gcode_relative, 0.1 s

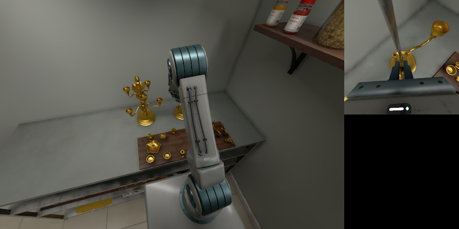R 650 -109 176, 44 -37 -82, -65 -76 0, 11. Base. Camera 0 131 784, 65 -16 -75, -24 -97 0

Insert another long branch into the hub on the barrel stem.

G91 G1 X-0.5 Y-0.1 Z-2.5 A0.0 B0.0 C0.0 S0.0
